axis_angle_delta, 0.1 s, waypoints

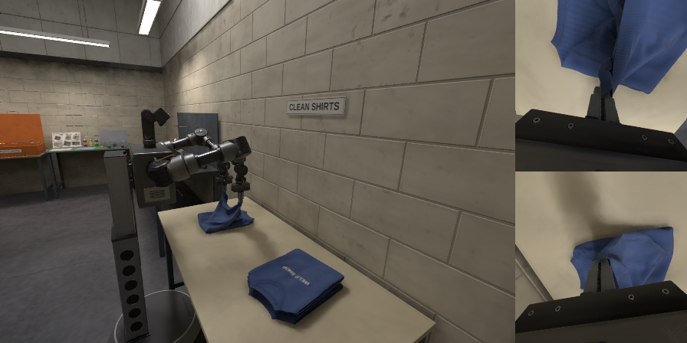R 535 -110 180, -1 0 -100, -100 2 1, 3. L 522 128 163, -1 0 -100, -100 2 1, 4. Base. Camera -87 -1366 722, 50 84 -24, 86 -51 2

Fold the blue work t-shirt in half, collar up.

right position: 3.3 -0.1 -3.9; rotation: 0.03 -0.91 0.41 0.5; gripper: 0.5
left position: 2.9 -0.1 -3.4; rotation: -0.57 -0.79 0.24 0.6; gripper: 0.6
base: 0.1 0.0 0.0
